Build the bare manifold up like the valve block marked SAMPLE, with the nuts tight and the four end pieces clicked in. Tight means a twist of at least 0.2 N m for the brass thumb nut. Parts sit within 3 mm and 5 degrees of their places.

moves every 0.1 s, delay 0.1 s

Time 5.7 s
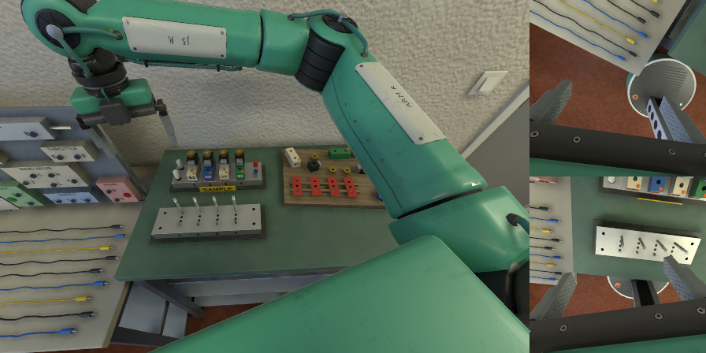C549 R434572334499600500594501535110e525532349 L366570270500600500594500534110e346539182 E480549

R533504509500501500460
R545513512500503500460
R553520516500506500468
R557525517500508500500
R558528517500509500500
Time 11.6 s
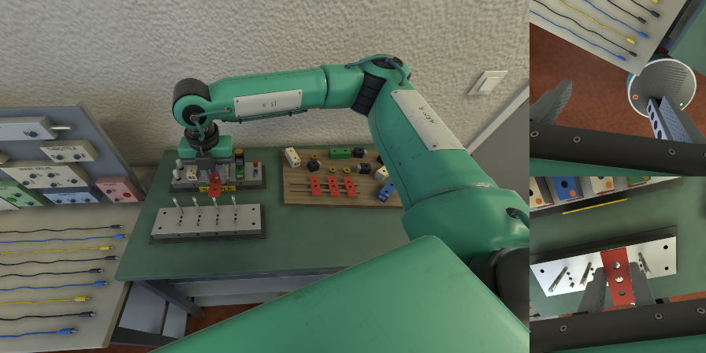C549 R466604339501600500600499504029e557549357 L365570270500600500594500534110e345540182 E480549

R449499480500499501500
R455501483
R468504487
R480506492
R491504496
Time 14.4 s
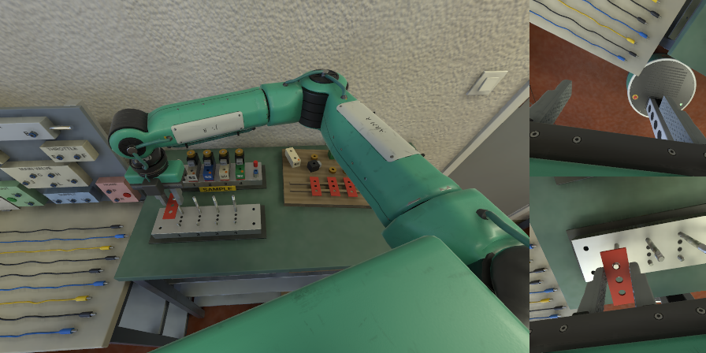C549 R438614328499600499600501506029e528555353 L366570270500600500594500534110e346540182 E480549

R501528499
R501526499
R501520499
R501514499
R501511499
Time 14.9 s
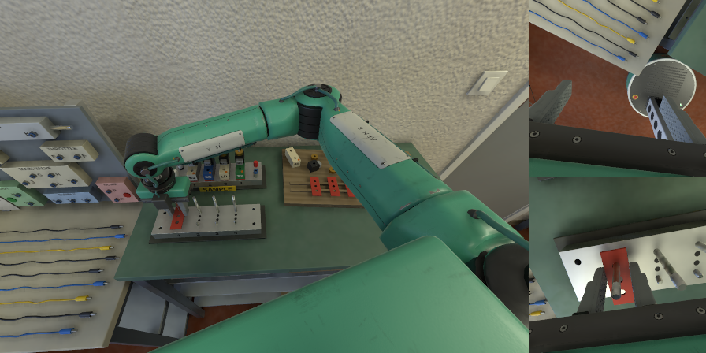C549 R438627328500600499600500506029e527563352 L366570270500600500594500534110e346540182 E480549

R501506499
R501501499500500500510
hold
hold
hold
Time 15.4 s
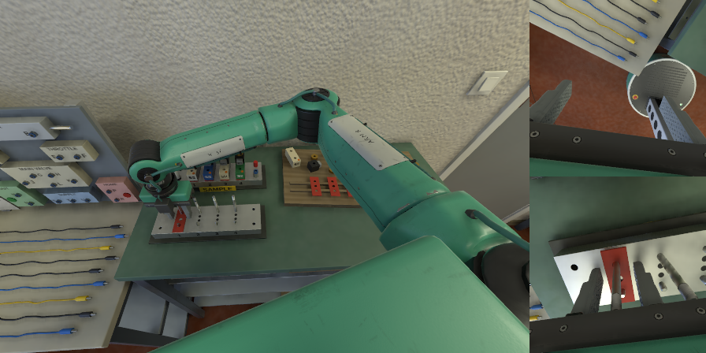C549 R438630328500600500600500506039e527564352 L366570270500600500594500534110e346540182 E480549

hold
hold
R502489499
R502477500
R504461500
R507450501500500500505
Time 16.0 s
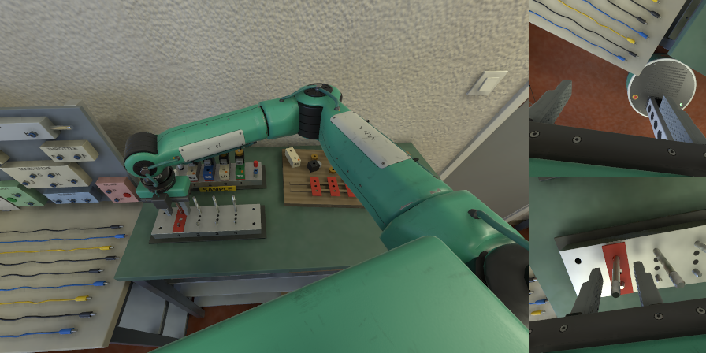C549 R438624328500600500600500506039e528562353 L366570270500600500594500534110e346539182 E480549

R513444504
R521447506
R531462509500501500500
R539480512
R548496515500501500500e547497506
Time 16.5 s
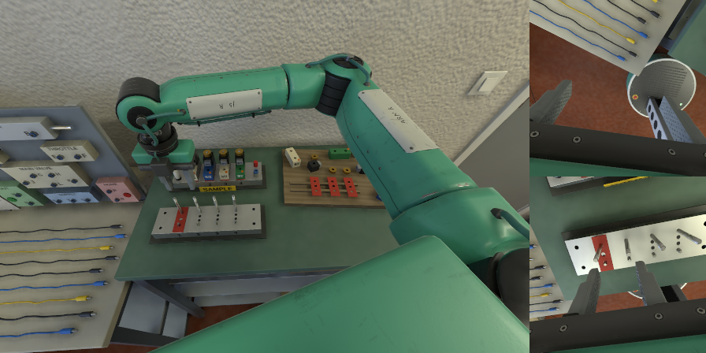C549 R448599331499600500600501505044e537548355 L366570270500600500594500534110e346540182 E480549

R555505517500501499500e553500504
R560509518500502499500
R562509519
R563510519500502500500
R563510519
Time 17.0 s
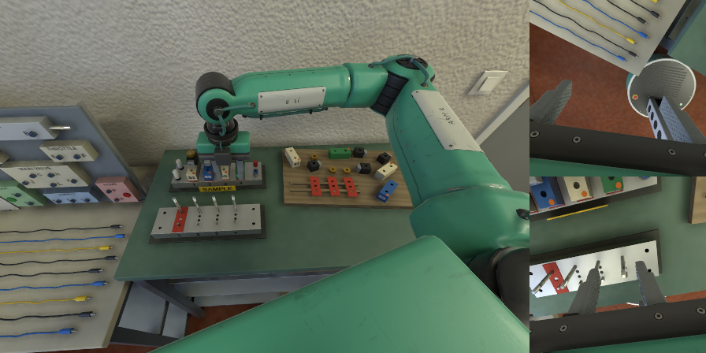C549 R475602340499600500600501503044e568549356 L365570270500600500594500534110e345540182 E480549

R563509519500501499500
R563509519500502499500e562505478
R563510519e558505474
R562509519500502499500e557504470
R562511519
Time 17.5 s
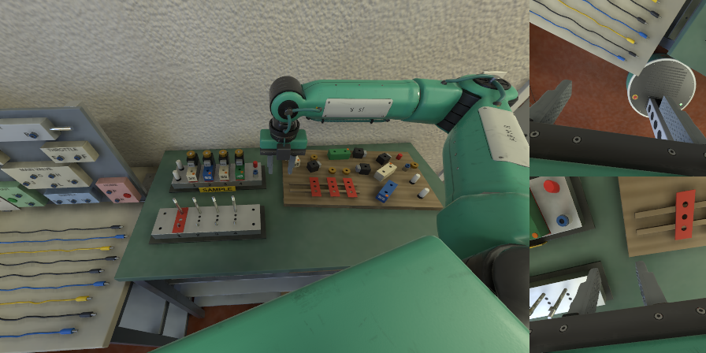C549 R509608351499600500600501500044e602554345 L365571270500600500594500534110e345541182 E480549

R560513519500501499500
R552520516
R540529511
R523531506
R510526503e504504496
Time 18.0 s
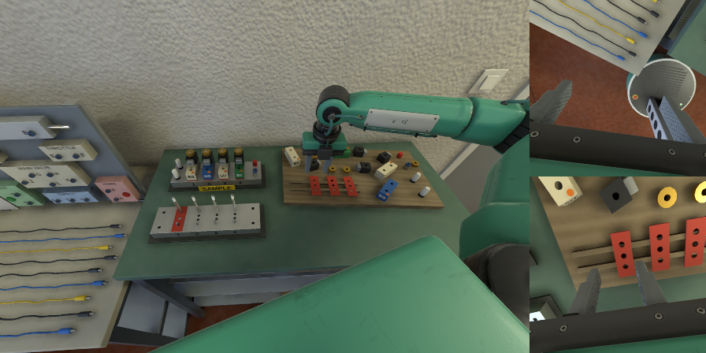C549 R537617360500600500600500498044e625558329 L365569270500600500594500534110e345539182 E480549

R503514501
R500504499
hold
hold
hold
hold
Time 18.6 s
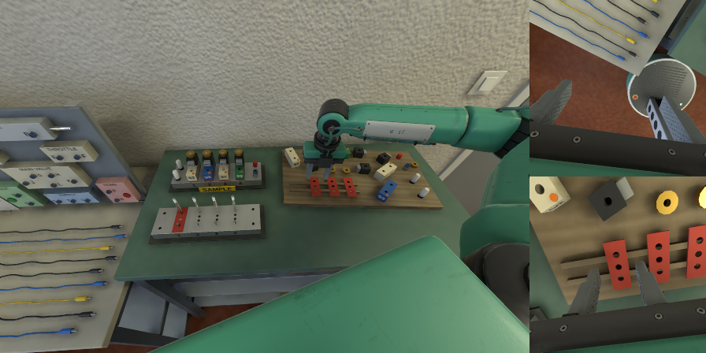C549 R540625361500600500600500498044e626560328 L365570270500600500594500534110e345540182 E480549

hold
R500499499
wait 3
R500509499
R500518499500501501500
R501521499
R501517499500500500500
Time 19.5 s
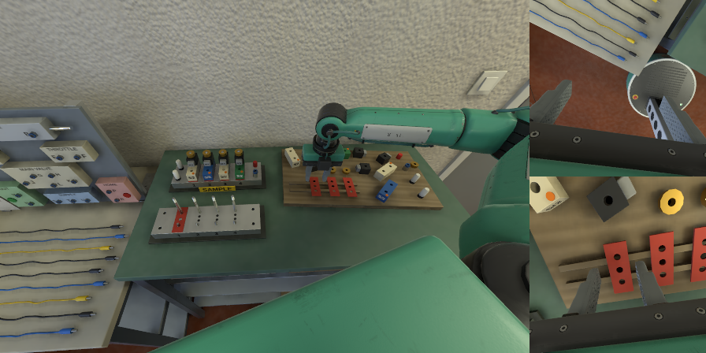C549 R540629361500600500600500498044e626561328 L365570270500600500594500534110e345540182 E480549

R500510499
hold
hold
R501500499500500500460
R501500499500500500460
